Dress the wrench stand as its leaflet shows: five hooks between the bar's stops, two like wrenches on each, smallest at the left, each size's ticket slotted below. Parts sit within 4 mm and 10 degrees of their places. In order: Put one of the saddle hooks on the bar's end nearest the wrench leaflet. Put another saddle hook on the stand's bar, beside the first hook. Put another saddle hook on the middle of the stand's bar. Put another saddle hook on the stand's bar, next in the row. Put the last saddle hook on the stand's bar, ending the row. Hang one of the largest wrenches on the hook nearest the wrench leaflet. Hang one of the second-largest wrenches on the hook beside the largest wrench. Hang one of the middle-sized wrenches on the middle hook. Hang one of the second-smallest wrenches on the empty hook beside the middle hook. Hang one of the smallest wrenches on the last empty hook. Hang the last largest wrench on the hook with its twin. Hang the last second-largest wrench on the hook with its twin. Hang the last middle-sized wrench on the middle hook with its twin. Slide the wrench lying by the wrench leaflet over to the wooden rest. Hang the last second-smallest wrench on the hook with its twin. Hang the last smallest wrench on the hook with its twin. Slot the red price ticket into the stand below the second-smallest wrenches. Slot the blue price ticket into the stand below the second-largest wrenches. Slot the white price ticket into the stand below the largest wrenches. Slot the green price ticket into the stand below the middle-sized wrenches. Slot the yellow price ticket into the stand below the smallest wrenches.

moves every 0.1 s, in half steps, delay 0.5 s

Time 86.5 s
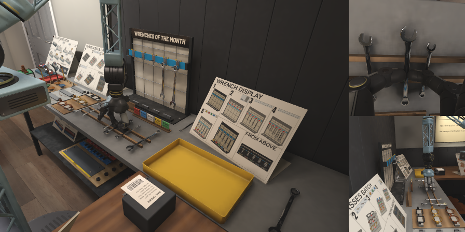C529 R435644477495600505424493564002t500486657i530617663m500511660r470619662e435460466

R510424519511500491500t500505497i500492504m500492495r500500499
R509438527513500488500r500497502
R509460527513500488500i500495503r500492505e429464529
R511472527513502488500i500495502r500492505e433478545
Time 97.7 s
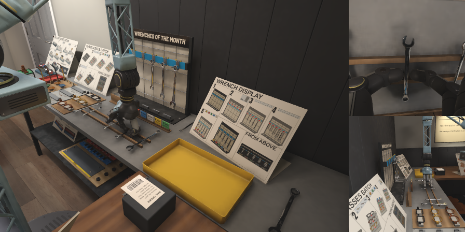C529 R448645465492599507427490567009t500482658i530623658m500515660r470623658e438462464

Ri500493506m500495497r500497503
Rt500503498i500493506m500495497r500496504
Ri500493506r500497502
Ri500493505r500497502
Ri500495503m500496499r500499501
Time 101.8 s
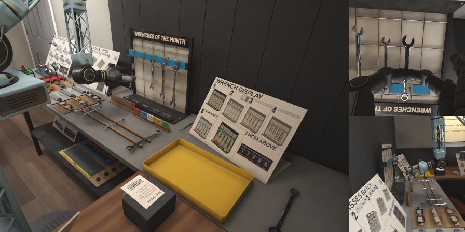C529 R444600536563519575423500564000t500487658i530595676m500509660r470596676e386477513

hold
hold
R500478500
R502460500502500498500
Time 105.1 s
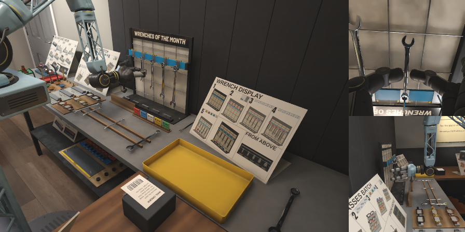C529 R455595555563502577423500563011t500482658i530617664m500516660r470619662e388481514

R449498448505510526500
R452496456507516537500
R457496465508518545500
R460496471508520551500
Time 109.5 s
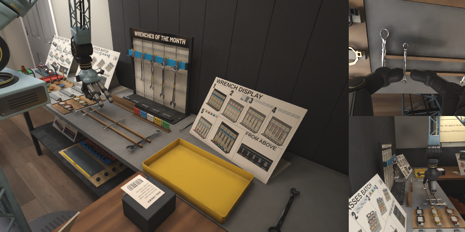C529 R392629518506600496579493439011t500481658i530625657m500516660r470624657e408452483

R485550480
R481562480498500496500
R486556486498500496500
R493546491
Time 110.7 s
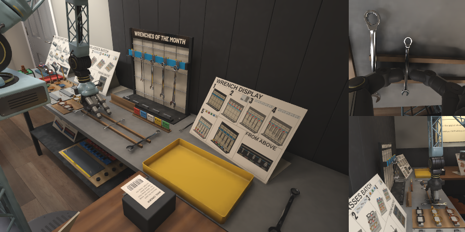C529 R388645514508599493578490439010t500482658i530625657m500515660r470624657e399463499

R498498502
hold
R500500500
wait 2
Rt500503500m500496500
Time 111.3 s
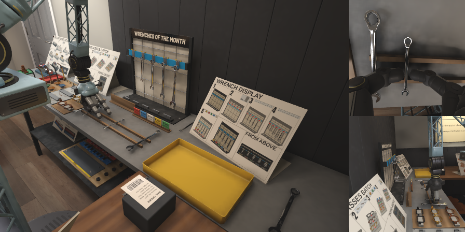C529 R388645514508599494578490439010t500482658i530625657m500515660r470624657e398463499

Rt500505500m500495500
Rm500495500
Rt500504500m500495500
Rt500504500m500495500
Rt500500499m500498498
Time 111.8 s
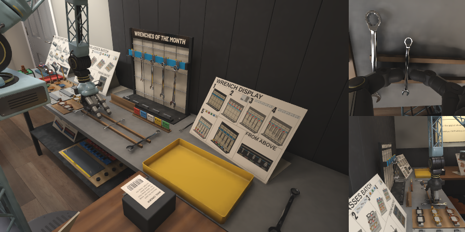C529 R388645514508599494578490439009t500482658i530625657m500515660r470624657e398463499

Rt500501498i500496504m500495496r500496504
Ri500493506r500494505
Rt500503498i500493506m500495498r500493506
Ri500494505r500492506
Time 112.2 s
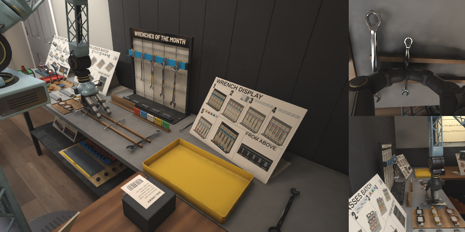C529 R388645514508599494578490439000t500487658i530625657m500510661r470624657e398463498

Ri500493505m500495498r500492506
Rt500503499i500493505m500494498r500492506
R500488500t500504499i500493505m500494497r500492505
R500464500t500504498i500492505m500493496r500492505
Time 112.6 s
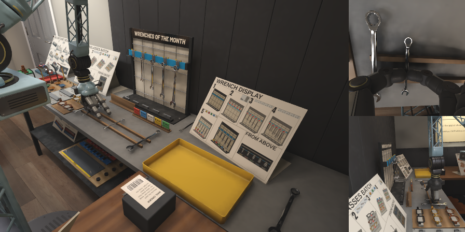C529 R388645514508599494578490439000t500487657i530620661m500509659r470620661e398463498

R505438505504500498500i500492505m500493496r500492505
R512422513509498495500i500494504r500492505e481432444
R518424518515498490500i500494503
R523438523519500488500
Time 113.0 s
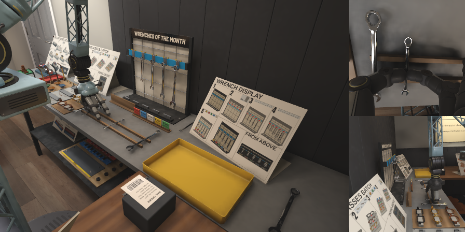C529 R388644514508599494578490439000t500487657i530612667m500509660r470611668e399462498

R528450527519502488500
R528454527521500487500i500497501
R525456525521500487500i500496502e462468472
R521456524519500488500e498472466
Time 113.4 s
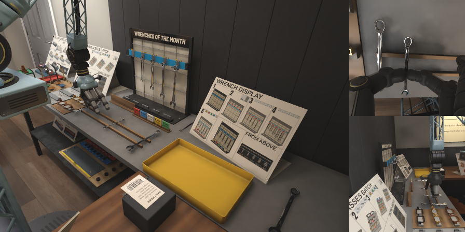C529 R390631516511599498579490439000t500487657i530604673m500509660r470601674e395450487

R525456525519500488500
R532448530524500485500i500498501
R537436538530500482500
R539432541534500480500
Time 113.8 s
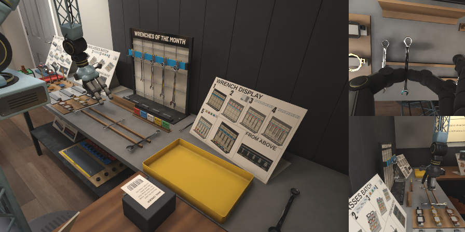C529 R396621522519597512578492438000t500487657i530598675m500509660r470599675e383441482

R539438541534500480500
R537446540534500478500
R537454538534500478500
R534462534534500478500
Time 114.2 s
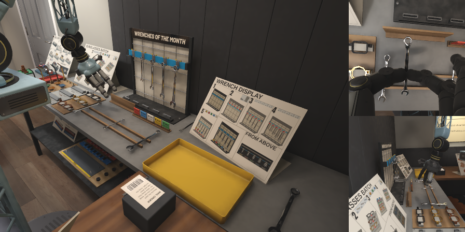C529 R402610528529592527577494436000t500487657i530596676m500508660r470599675e387436473

R534470532533500476500
R530480531533500476500
R528488529533500474500
R527496525531502474500
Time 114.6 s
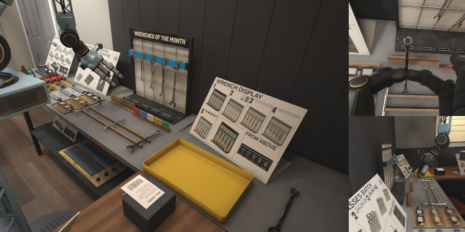C529 R410597537542578547576498436000t500487657i530595676m500508660r470599675e391434468

R527502523531502474500
R525506523531500474500
R525508521531500472500
R525508523531502472500
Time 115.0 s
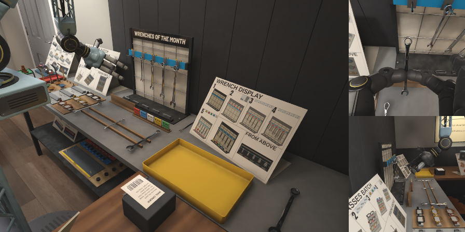C529 R417590544553557563576500435000t500487657i530595676m500508660r470599675e397441475

R527508523531502474500
R528508527526502479500
R532508528520502483500
R523504521511502489500
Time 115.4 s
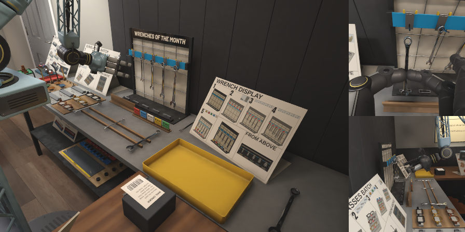C529 R423590550561533572576500435000t500487657i530595677m500508660r470599675e403457490

hold
hold
hold
hold
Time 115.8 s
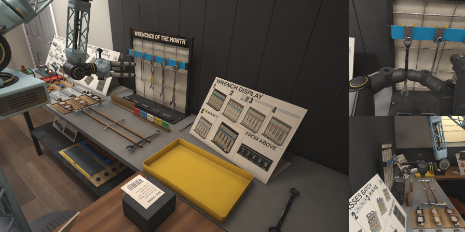C529 R428590556565508576576501435000t500487657i530595677m500508660r470599675e407472501

hold
Rt500504498i500506497r500505497
Rr500506497
Ri500506497r500506497
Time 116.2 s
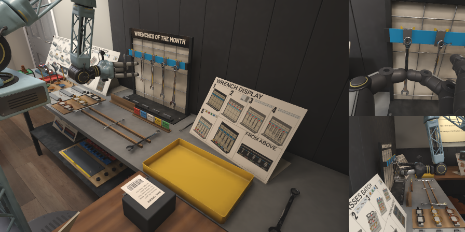C529 R430590557566504575576500434000t500487657i530595677m500508660r470599675e407474503

Ri500506497r500505497
Ri500506497r500505497
Ri500506497r500505497
Ri500505497r500504497
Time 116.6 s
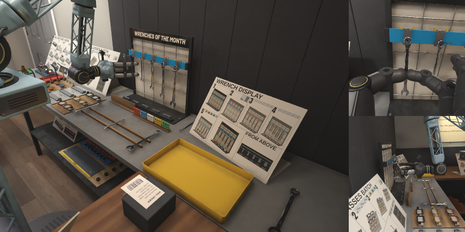C529 R430590557566504575575500434000t500487657i530599675m500508660r470603673e407474503

Ri500505497
hold
hold
R512502515502500500500
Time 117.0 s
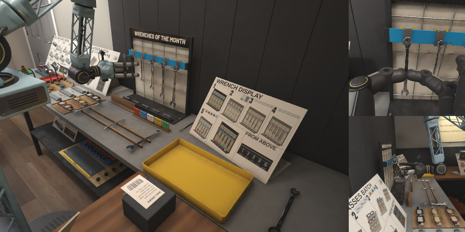C529 R430590557566504575575500434000t500487657i530606671m500508660r470610669e407474503

R522506528
R528508535
R528508535
R528506535
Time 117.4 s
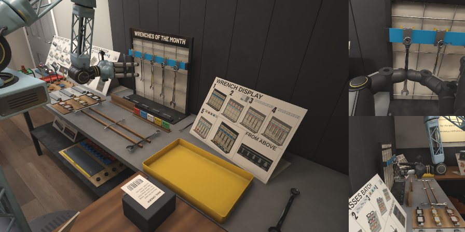C529 R430590557566504575575500434000t500487657i530611668m500508660r470607671e407474503

R528506531
R519504520
R505504505
hold
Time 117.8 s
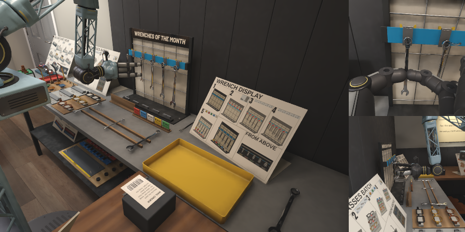C529 R436592564566503575575500434000t500487657i530611668m500508660r470606671e409476503

hold
hold
Rt500503498i500502498m500495497r500502499
R500500500t500501499i500501499m500498499r500501500
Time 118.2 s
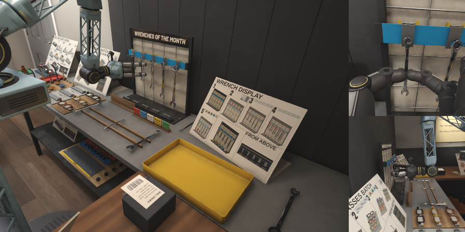C529 R440593568566503575575500434000t500487657i530611668m500508660r470606671e410477503

Rt500499500i500500501m500501500
hold
Rt500499500m500501500
Rt500495500i500505496m500506500r500509494
Rt500492500i500507495m500509500r500512492
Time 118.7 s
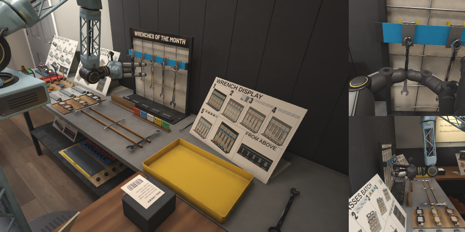C529 R439593568566503575575500434000t500487657i530612667m500508660r470607671e410477503

Rt500492500i500514489m500509500r500509494
Rt500495500i500511491r500511491
Ri500508493r500509492
Rr500507494
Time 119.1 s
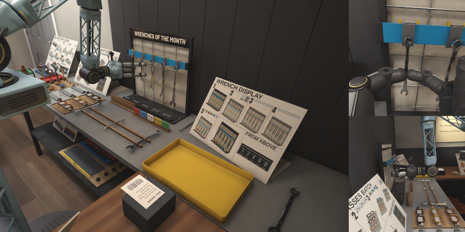C529 R439593568566503575575500434001t500486657i530609670m500510660r470607671e410477503

Ri500505496
Rt500500501r500502498
Ri500505496
R498498496
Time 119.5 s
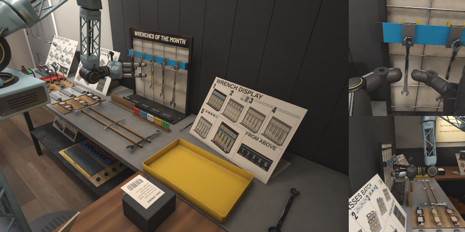C529 R439593568566503575575500434017t500479657i530619662m500519660r470621660e410477503

R483498480
R471500459
R476506436493500507500i500502498e495482491
R492512422484500514500
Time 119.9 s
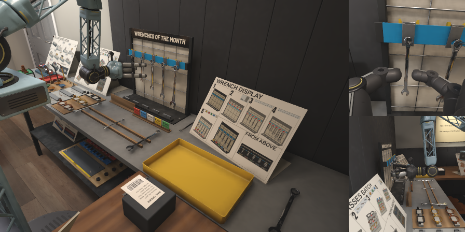C529 R439593568566503575575500434018t500478658i530624658m500519660r470624657e410477503

R514514418476500519500
R528516420473500524500
R535518423469498526500
R535518421469498526500i500503497
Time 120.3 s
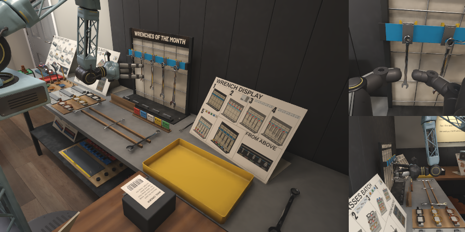C529 R435594561565506575576500434017t500478658i530623659m500519660r470625657e409476502

R536518419469498526500
R540518414467500526500
R545516410467500526500
R547512406469498526500
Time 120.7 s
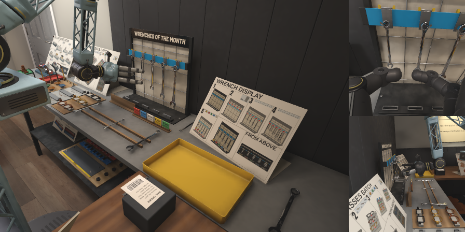C529 R439598544562529573576500435017t500478658i530623659m500519660r470625657e413463490

R548510401469498524500
R550508399471500524500
R550506399472500522500
R552504401474500519500
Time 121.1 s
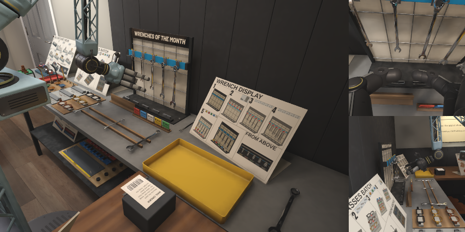C529 R447602526554555564576500435017t500478658i530622659m500519660r470625657e417449472

R550504403476500519500
R549502405478500519500e513478424
R546502414482500516500e510484436
R541502422484500514500
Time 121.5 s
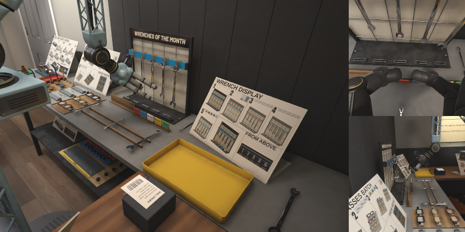C529 R456605505543574551576500435017t500478658i530622659m500519660r470625657e419439453

R536502431483500512500
R534500435485500512500
R533502440487500512500
R531502442487500510500
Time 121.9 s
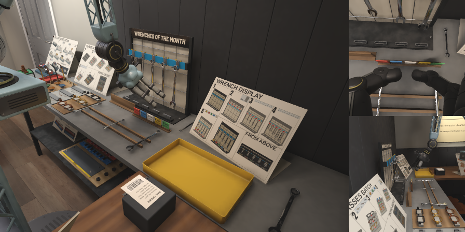C529 R466606485533586540576500435017t500478658i530622659m500519660r470625657e421435437

R529502444487500510500
R527502444487500510500
R531502442487500512500
R535504437487500512500e523514439
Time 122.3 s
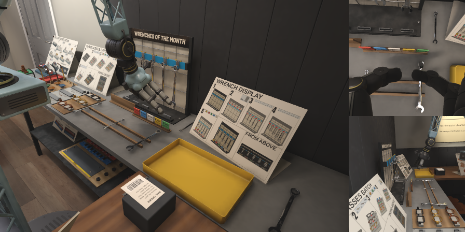C529 R473606470525592530576500436017t500478658i530622659m500519660r470625657e425434423

R547504424485500512500
R558504416485500512500
R570502413487500510500
R576504416489500507500
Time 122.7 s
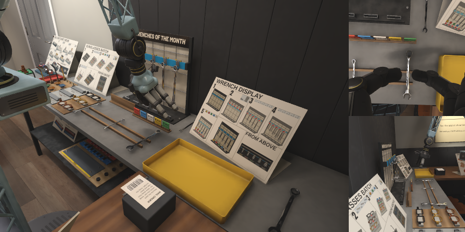C529 R479607458519596522576500435017t500478658i530622659m500519660r470625657e430436408

R581504423490500503500e528530452
R584502429492502501500
R588502429
R586502431494502499500
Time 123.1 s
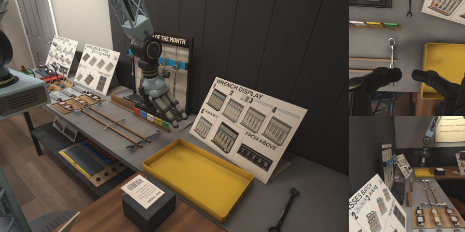C529 R490608441511599512576500436017t500478658i530622659m500519660r470625657e435441396

R586504431e528536464
R588502433494500499500e528540462
R588502429
R588502429494502499500
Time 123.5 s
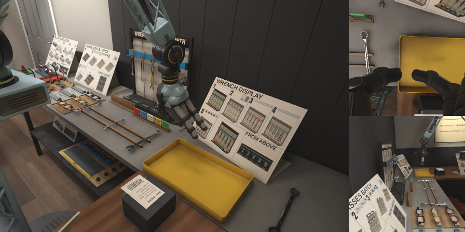C529 R508608425508599508576499435017t500478658i530622659m500519660r470625657e440447385

R586502431
R586502433494500499500e531546474
R588502431494500499500
R588502429
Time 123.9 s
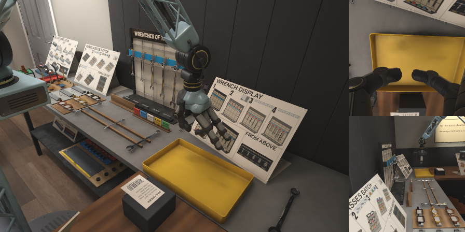C529 R526609409508600504576497435017t500478658i530622659m500519660r470625657e446456377

R586502431496502499500
R586502431494502499500e534560486
R586504433494500499500e535566488
R588506433494500499500e535572492
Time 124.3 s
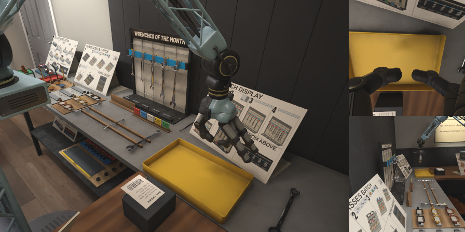C529 R544609394508600501576495435017t500478658i530622659m500519660r470625657e453466371

R589508435494500497500e540580497
R588516443
R581530458496502499500
R577542470496502499500
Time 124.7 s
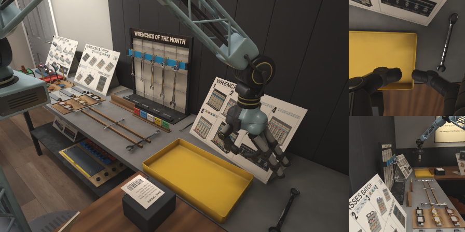C529 R562610379507600498575493434017t500478658i530622659m500519660r470625657e460479367

R569552485
R560560495e538606550
R551560502e536604562
R539546509e525586555
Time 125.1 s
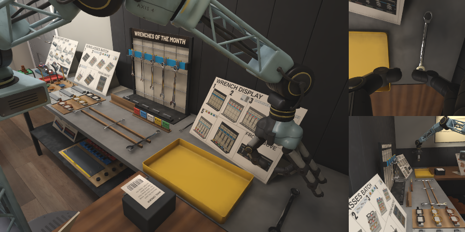C529 R580613366507600495575492434017t500478658i530622659m500519660r470625657e469499368

R529536508
R525528505
R521528505498500498500
R513518506
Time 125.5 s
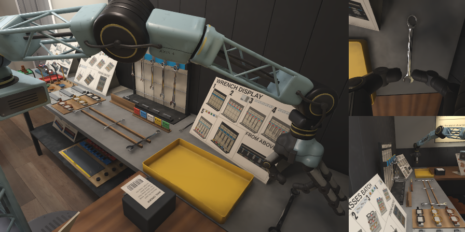C529 R593625364507600495574491434017t500478658i530622659m500519660r470625657e477523377

hold
hold
R500500500
hold
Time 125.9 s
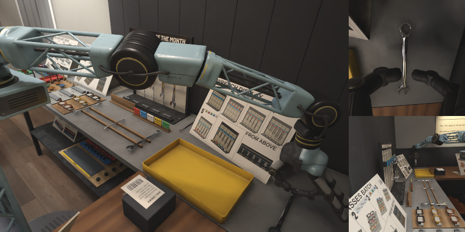C529 R598631365508600494574490434017t500478658i530622659m500519660r470625657e480542384

hold
R488520487
R477544475
R472558469
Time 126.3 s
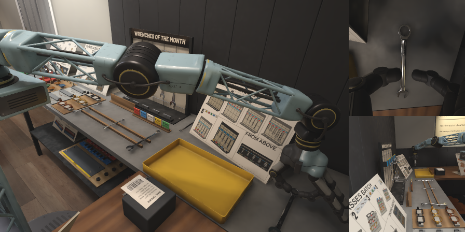C529 R599632365508599493574490434017t500478658i530622659m500519660r470625657e480544385

R477556479500498500500
R487548490
R494538497500500500500
R500520500
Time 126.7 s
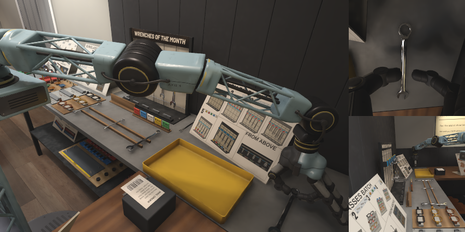C529 R596637363508599493574489434017t500478658i530622659m500519660r470625657e480540382

hold
R500506500
hold
Rt500501501i500502498m500498500
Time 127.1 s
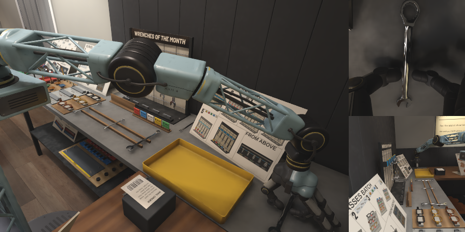C529 R593647360508599493575490435017t500478658i530622659m500519660r470625657e479542380

Rt500504501m500495500
hold
Rt500504501i500503497m500495500
Rt500503501m500495500
Rt500498501m500499500
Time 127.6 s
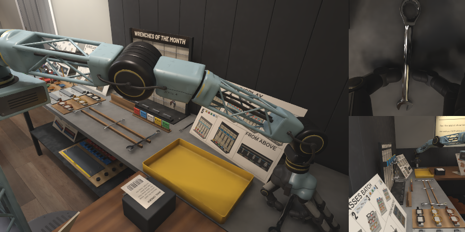C529 R593647360508599493575490434016t500479657i530622659m500519660r470625657e479543380

Rt500500499i500503497m500496497r500498502
Rt500501499i500500499m500496497r500495504
Rt500502499i500499501m500495498r500494505
Ri500499500m500496499r500493506
Ri500501499r500495504
